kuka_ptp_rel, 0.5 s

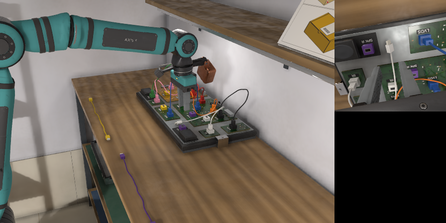R joints 17 8 94 0 75 2, 719 -199 107, 5 -1 -100, 33 94 1, 30. Base. Camera -136 -1011 616, 63 66 -41, 72 -69 -1

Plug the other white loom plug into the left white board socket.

PTP_REL {A1 -0.08, A2 1.64, A3 -0.98, A4 -0.05, A5 3.84, A6 0.26}
